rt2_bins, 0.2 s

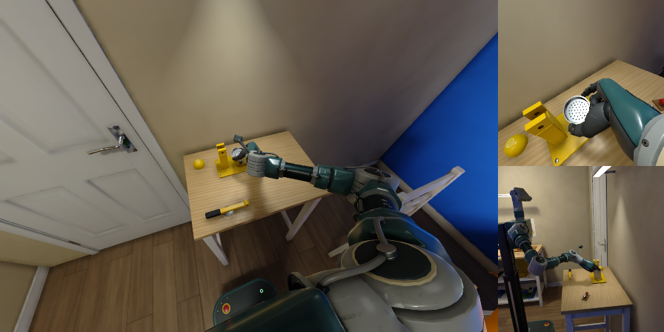R 613 -177 102, 57 43 -70, 59 -81 -1, 43, tips 15 10 125, 14 91 126, 7 45 63, -10 43 56, -22 42 51. Camera 124 -32 651, 58 -22 -78, -36 -93 0

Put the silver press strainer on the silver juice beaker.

0 108 149 139 127 128 125 143 128 128 128 128 128 128 128 128 128 128 128 128 128 128 128
